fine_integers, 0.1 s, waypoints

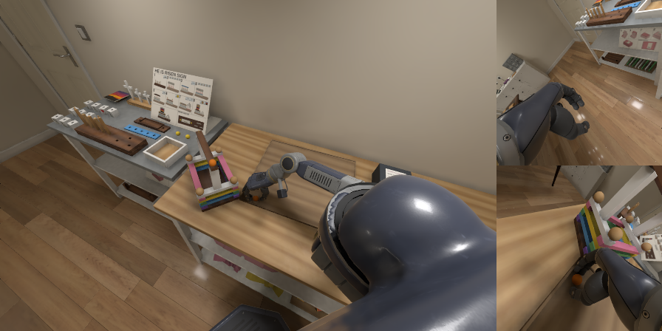R 433 -313 22, 0 0 -100, 69 73 0, 32, tips 15 24 124, 23 70 125, 6 71 125, -10 40 66, -21 39 60. L 386 410 251, 0 0 -100, -99 -17 0, 32, tips 15 -23 124, 23 -70 125, 7 -70 125, -10 -40 66, -22 -39 59. Base. Head -34 46. Camera 99 -46 656, 57 -39 -72, -56 -83 0
43315,-31346,2162,11555,29154,-18,3171,1473,2352,12423,2332,6972,12534,611,7074,12527,-1031,4023,6610,-2108,3881,5962,38572,40969,25078,-24035,20220,-17,3168,1510,-2346,12447,2335,-6984,12504,651,-7044,12506,-985,-4014,6584,-2170,-3909,5925,0,0,0,-6001,8043

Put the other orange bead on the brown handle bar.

43263,-31301,2138,11562,29239,8,2126,1473,2852,12423,2333,6472,12534,611,6574,12527,-1041,4037,6599,-2150,3941,5882,38599,41040,25049,-24027,20212,-51,3221,1515,-2221,12426,2333,-6989,12501,645,-7073,12516,-989,-4100,6517,-2101,-3890,5842,26,27,3,-5895,8012
